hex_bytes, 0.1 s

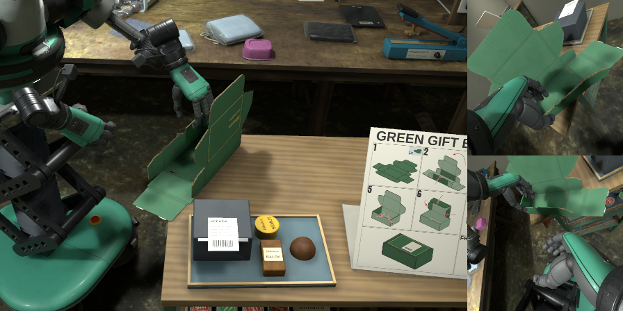R -296 698 963, -8 45 89, 82 53 -19, 60, tips 15 9 124, 21 84 125, 4 85 126, -12 85 122, -28 87 109. L -75 723 1013, -5 100 4, -80 -6 60, 40, tips 15 -20 124, 21 -74 126, 4 -74 125, -13 -75 122, -28 -77 109. Base. Camera 1639, 4 64 77, 100 -6 0

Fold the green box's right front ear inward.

8008008008008008005FF8008008008008008008008008008008008008008008007EA8078697FF8027E4B107FF7DA800800821800800821800800821800800827800800800800
